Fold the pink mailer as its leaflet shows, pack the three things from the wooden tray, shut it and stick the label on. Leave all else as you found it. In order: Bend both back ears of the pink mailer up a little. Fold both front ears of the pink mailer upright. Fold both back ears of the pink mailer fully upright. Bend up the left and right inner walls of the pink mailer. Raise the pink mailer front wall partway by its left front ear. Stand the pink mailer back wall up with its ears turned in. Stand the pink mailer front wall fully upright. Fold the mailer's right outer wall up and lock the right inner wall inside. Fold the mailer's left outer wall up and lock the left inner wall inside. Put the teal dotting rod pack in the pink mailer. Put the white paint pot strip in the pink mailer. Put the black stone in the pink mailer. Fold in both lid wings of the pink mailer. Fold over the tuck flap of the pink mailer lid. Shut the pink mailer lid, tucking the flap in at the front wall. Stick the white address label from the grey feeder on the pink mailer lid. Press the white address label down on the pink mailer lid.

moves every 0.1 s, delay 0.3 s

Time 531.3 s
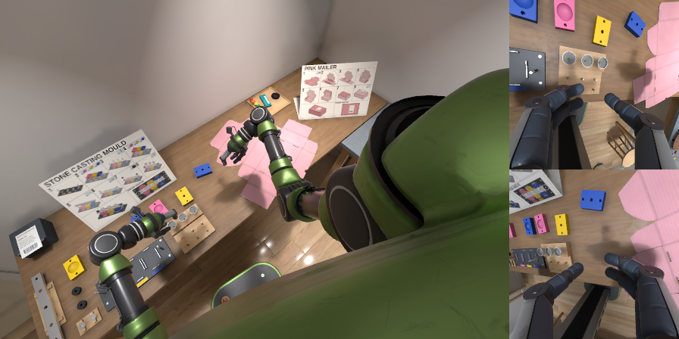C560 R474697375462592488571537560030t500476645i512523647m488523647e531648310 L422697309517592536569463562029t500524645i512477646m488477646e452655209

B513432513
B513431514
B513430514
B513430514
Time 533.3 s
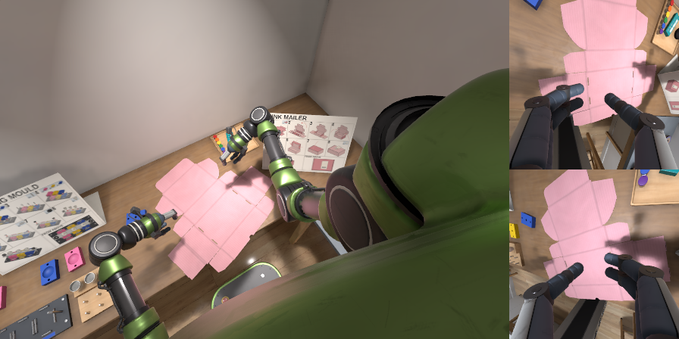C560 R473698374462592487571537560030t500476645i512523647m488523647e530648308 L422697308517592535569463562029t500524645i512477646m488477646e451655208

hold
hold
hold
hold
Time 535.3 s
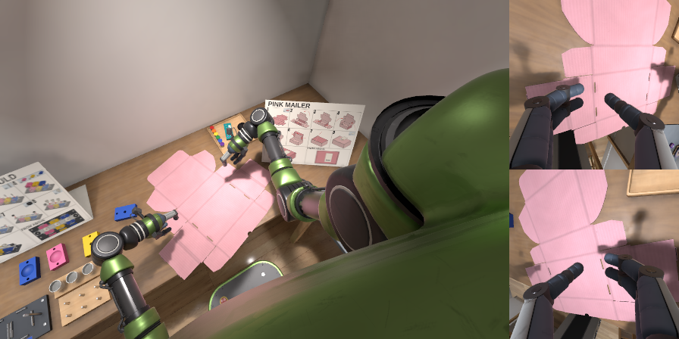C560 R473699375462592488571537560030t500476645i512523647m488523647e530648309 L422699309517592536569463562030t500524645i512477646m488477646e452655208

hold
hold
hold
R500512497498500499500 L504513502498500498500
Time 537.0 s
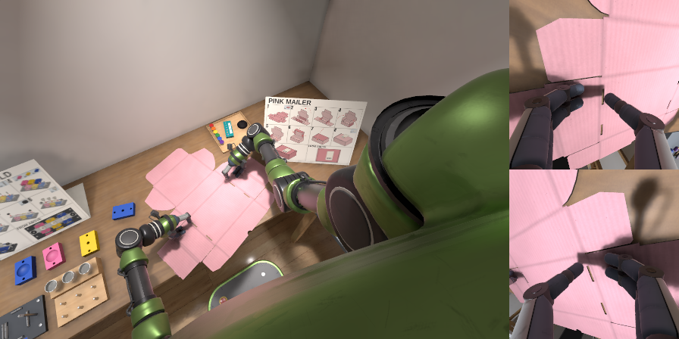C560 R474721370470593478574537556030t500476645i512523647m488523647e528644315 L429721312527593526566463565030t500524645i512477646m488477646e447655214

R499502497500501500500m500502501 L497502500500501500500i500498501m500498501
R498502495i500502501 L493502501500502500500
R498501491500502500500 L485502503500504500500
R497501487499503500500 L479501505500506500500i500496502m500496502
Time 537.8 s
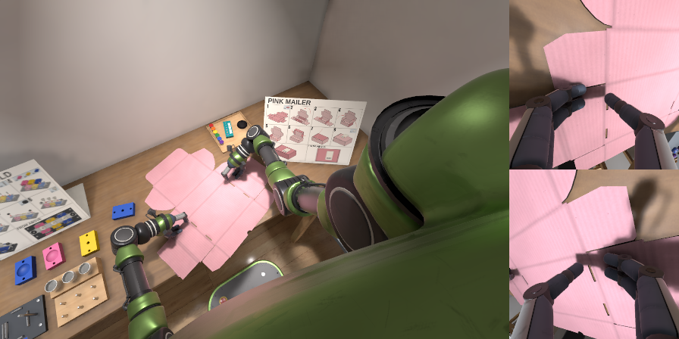C560 R473722368470593479576537554029t500476645i512522646m488522646e527646313 L424722314528593525569463562027t500524645i512480646m488480646e444655218

R495503479499504501500m500503501 L473501508500509500500
R495503479499504501500i500503501 L475501507500508500500i500492502m500492502
R496503481499503501500 L478502506500507500500i500492502
R496503483499503500500 L482502505500506500500i500492502m500492502
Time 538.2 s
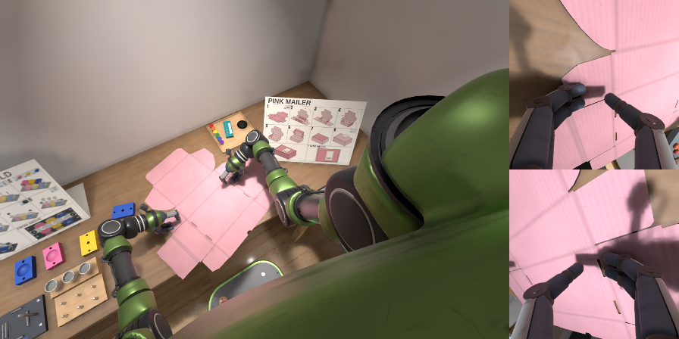C560 R471721363469593480578537551030t500476645i512522647m488522647e529649306 L415722316530593522575462555027t500524645i512480646m488480646e437654228

Ri500504501 L488502503i500491502m500491502
R499502492m500504501 L493501501
R500498497 L496497500i500490502
R502493501 L494493500m500491502
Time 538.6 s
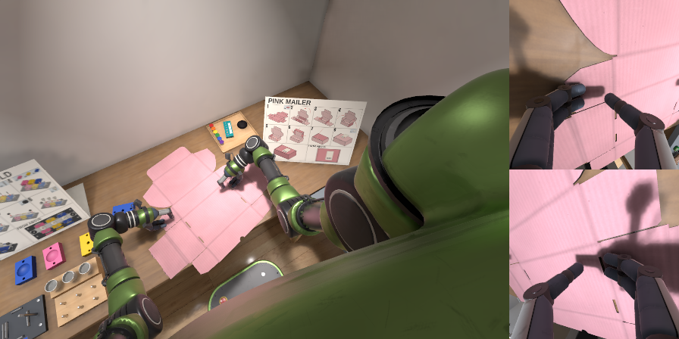C560 R470721358468593481579537548029t500476645i512522647m488522647e530651300 L408722319532593520579462548028t500524645i512479646m488479646e430652235

R506489516 L480489502m500492502
R511488532i500501500m500501500 L465488505
R512492543i500498499m500498499 L456492509i500503499m500503499
R510497544 L457497512i500506498m500506498
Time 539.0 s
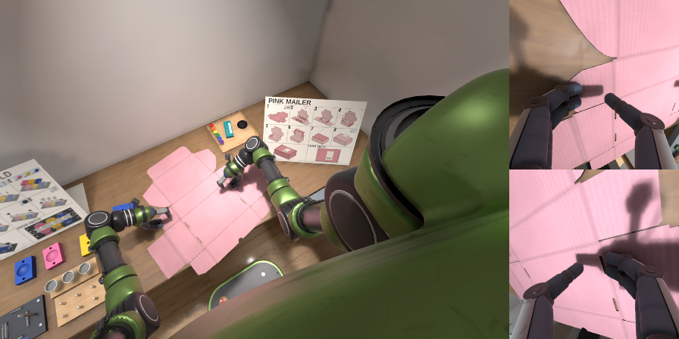C560 R470720357468593481580537547032t500476645i512525648m488525647e531651298 L406720319532593519579462548034t500524645i512472648m488472648e429651236

R506499531 L470500509i500507498
Lm500504499
Rm500499500 Li500502500
R501498499501500500500 L501498498
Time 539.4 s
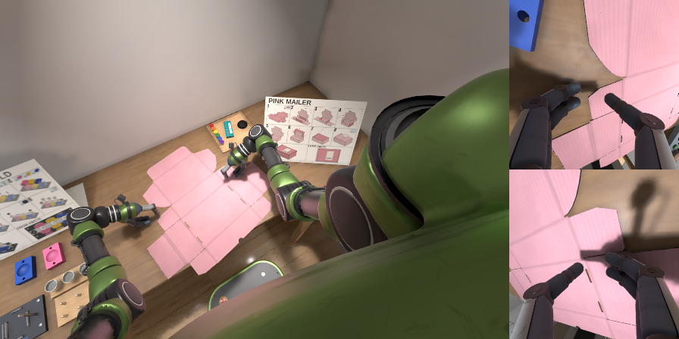C560 R474718371468593480580538547031t500476645i512524647m488524647e530647309 L393718322533592520579462548033t500524645i512474647m488474647e420647243

hold
hold
R500500500
R500501500 L500500501
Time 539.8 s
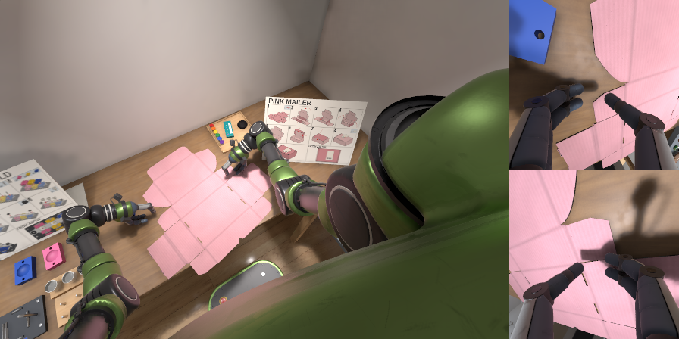C560 R474718373468593481580538547031t500476645i512524647m488523647e529646313 L390718323532593519579462548030t500524645i512476646m488476646e416646245

R500501500 L500500501
R500500500
hold
hold
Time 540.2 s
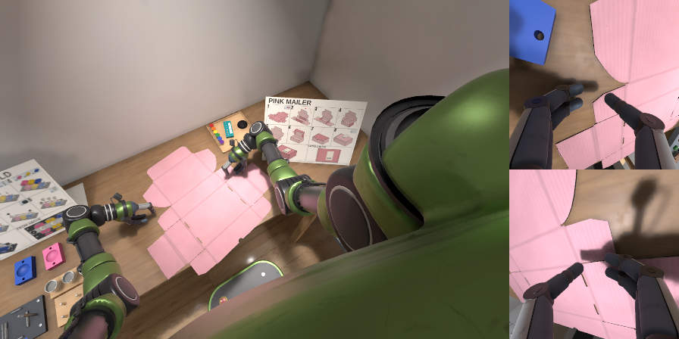C560 R474718373468593481580537547031t500476645i512524647m488523647e529646313 L390718323532593519579462548030t500524645i512477647m488477646e416646245

R517497488500502500500
R533494477500504500500
R547493467500505500500
R550492464500505500500
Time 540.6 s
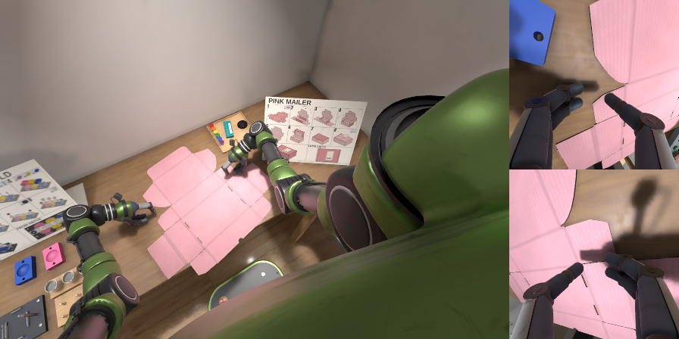C560 R474718373468593481580537547031t500476645i512524647m488523647e529645314 L390718323532593519579462548030t500524645i512477647m488477646e416645246

R549496462
R547499461500502500500
R545502461
R544504461
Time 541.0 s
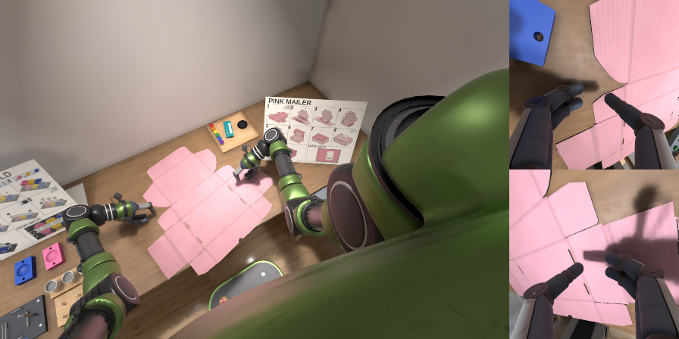C560 R489716363467593483582537543031t500476645i512524647m488523647e536651299 L390718323532593519579462548030t500524645i512477647m488477646e416645246

R540510463
R535515466
R522516476
R509513486
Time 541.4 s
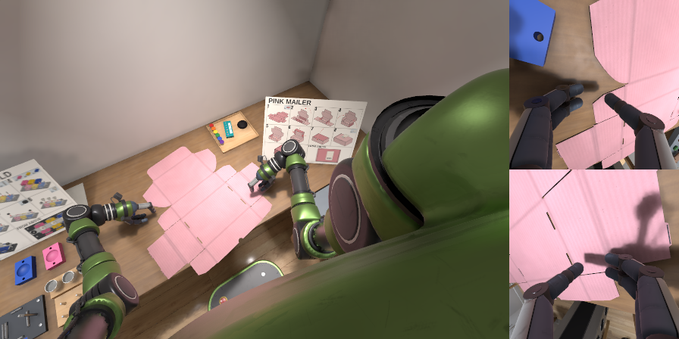C560 R505717350466593484583538542031t500476645i512524647m488523647e540655283 L390719323532593519579462548030t500524645i512477647m488477646e416645246

R499508492
R495503492
R493501488500499500500
R492501484500498500500
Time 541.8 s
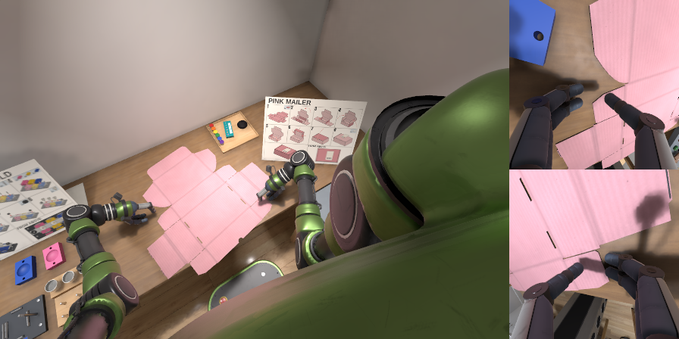C560 R511722343466593484583538542031t500476645i512523647m488523647e540655276 L390718324532593519579462548030t500524645i512477647m488477646e416645246

R490501481
R489500479499498500500 L500500499
R488500478499498500500m500501501 L500504498
R488500478499497500500 L501509497
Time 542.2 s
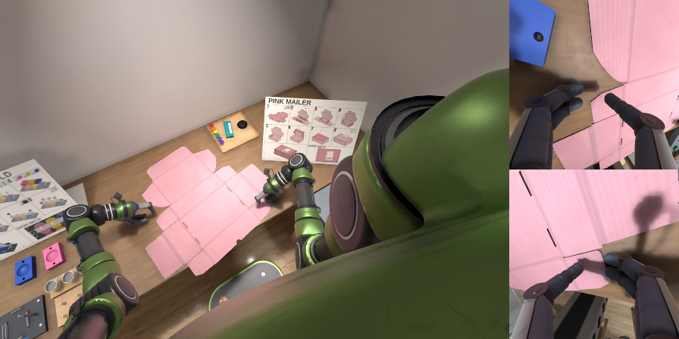C560 R509722339467593483582537543030t500476645i512522646m488522646e540655273 L390719324532593519579462548030t500524645i512477647m488477646e416645246

R489501480i500501501 L502511497
R489501480500498501500 L503510498
R490501482500498501500 L504506500
R491501483 L505502501
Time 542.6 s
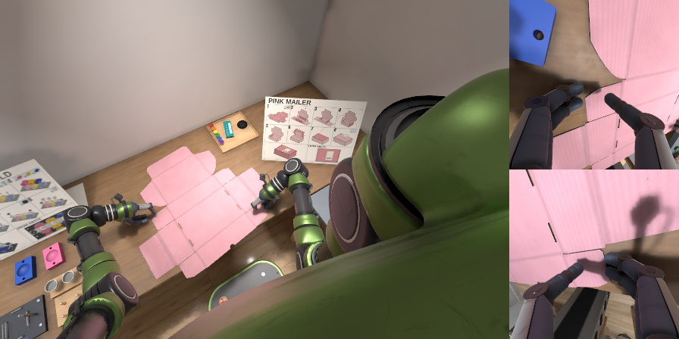C560 R505722332468593482581537545030t500476645i512523646m488523647e541655267 L390720323532593519579462548030t500524645i512477647m488477646e415645247

R492501487 L506501501
R493501490m500501500 L506501501
R495502493499499501500 L506502501
R496501498m500497500 L504502500m500504500
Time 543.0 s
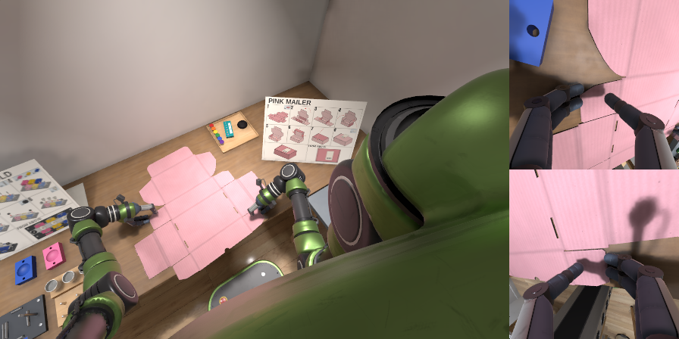C560 R502722327468593482580537547031t500476645i512523647m488524647e541655263 L391722324532593520579462548030t500524645i512477646m488476646e415645247

R494493514i500497499m500495500 L500501499
R489484532i500496499m500494500 L496500499m500506500
R479483548500500501500m500494500 L496495499m500506500
R472488556i500499500m500498500 L497490499500500500500m500504501
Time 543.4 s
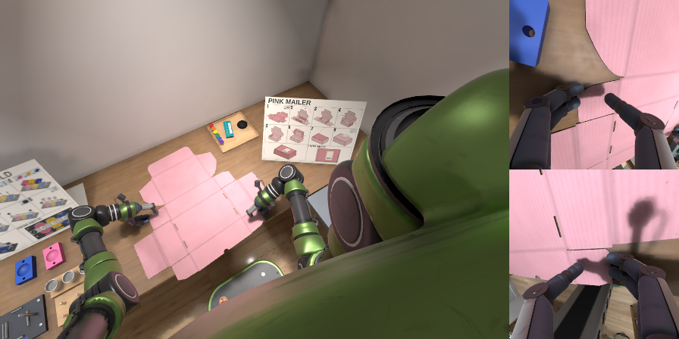C560 R501722326468593481580537548034t500476645i512526647m488528647e541654262 L391722324532593519580463548032t500524645i512477646m488473646e415645248

R467495557 L499490499m500501500
R465498558m500501500 Lm500498500
R464498558
R464499558
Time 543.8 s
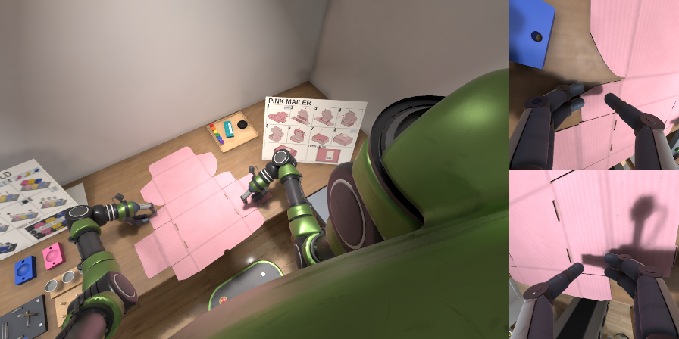C560 R494717341468593481580537548030t500476645i512523647m488522647e541655274 L390720324532593519579463548029t500524645i512477646m488479647e415645247

R464503557
R466507553
R477507537 L501499499
hold
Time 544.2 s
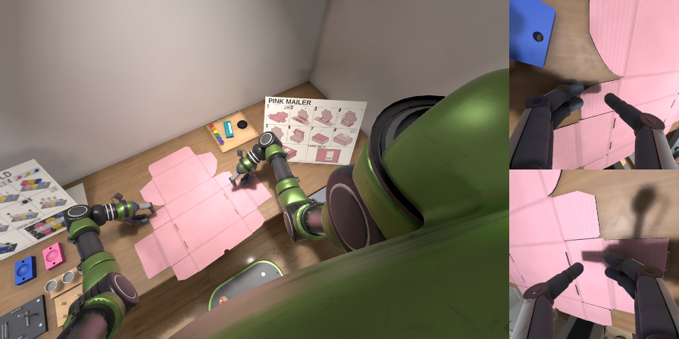C560 R482717361468593480579538547030t500476645i512523647m488523647e535652296 L390720323532593519580463548030t500524645i512477646m488477647e416645247

R498501503
hold
hold
R500499499
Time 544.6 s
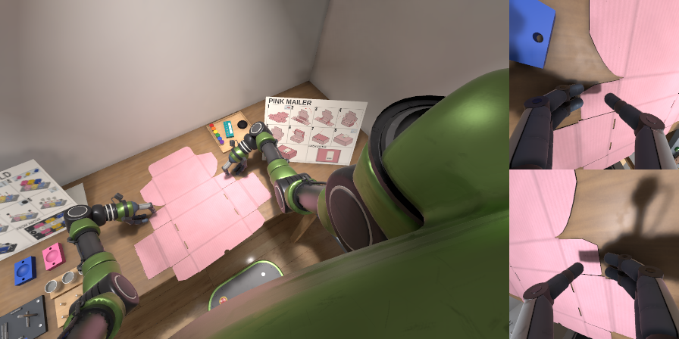C560 R474720373468593480580538547030t500476645i512523647m488523647e529645313 L390720323532593519579463548030t500524645i512477646m488477647e416645246

hold
R500500498500499500500 L502500495500499500500
R499502495500497500500 L507500485500497500500
R499504492500495500500 L511502478500495500500
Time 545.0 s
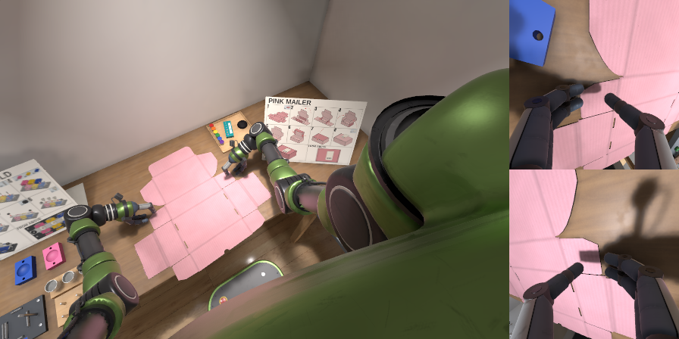C560 R474719373468593481580538547030t500476645i512523647m488523647e529645314 L390719323532593519579463548030t500524645i512477646m488477647e416645246

R498505490500494500500 L513505475500494500500
R498505491500495500500 L511507481
R498506493 L508508489
R497505496 L505507497
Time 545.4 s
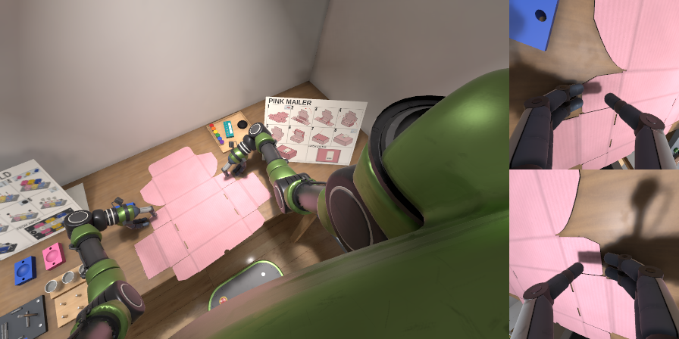C560 R474720372468593480578538550030t500476645i512523647m488523647e529645314 L392720319531593520578463551030t500524645i512477646m488477647e420648242

R496504496 L505504502
R495502495 L506501504
R494501494i500501500 L508501504
R495501494 L507501503
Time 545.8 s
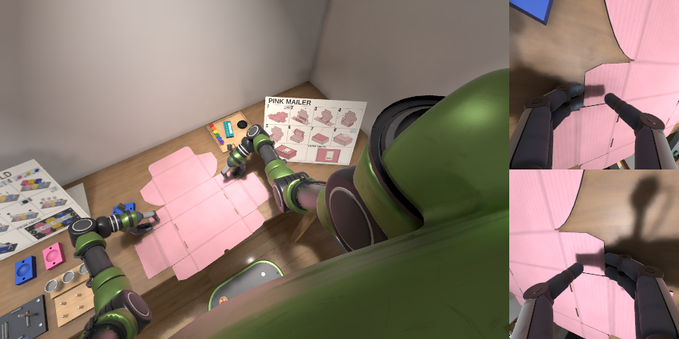C560 R473722370469593479576538553029t500476645i512522646m488522647e527645315 L395722316531593521576463553029t500524645i512477646m488478646e423650238

R496502495
R497501496i500499500m500499500 L504501501
R498499496i500498500m500498500 L504499501501500499500i500503500m500503500
R498497496i500497500m500497500 L504497501i500504500m500504500
